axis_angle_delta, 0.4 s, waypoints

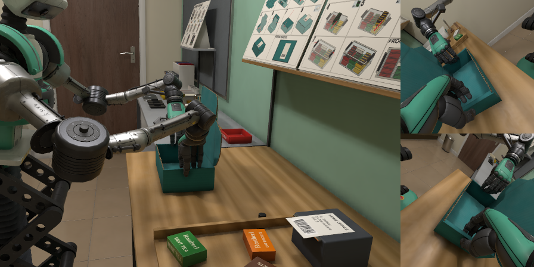R 508 -118 69, 0 0 -100, 2 100 0, 5, tips 16 38 124, 21 58 125, 4 59 125, -13 59 121, -28 56 109. L 511 121 88, 0 0 -100, -1 100 0, 20, tips 15 -29 124, 21 -65 125, 4 -65 125, -13 -65 122, -27 -67 109. Base. Camera 313 -1041 459, 24 93 -28, 97 -24 3

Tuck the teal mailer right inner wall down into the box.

right position: 0.0 0.0 0.0; gripper: 0.0; thumb: 0.1 1.4 -0.5; index: 0.0 -0.8 -0.3; middle: 0.0 -0.4 -0.2; ring: 0.0 0.0 0.0; little: 0.0 -0.1 0.0
left position: -0.7 1.3 1.1; rotation: -0.02 0.94 -0.34 0.1; gripper: 2.1; thumb: 0.0 0.0 0.0; index: 0.0 0.0 0.0; middle: 0.0 -0.1 0.0; ring: 0.0 0.0 0.0; little: 0.0 0.1 0.0
base: 0.0 0.0 0.0
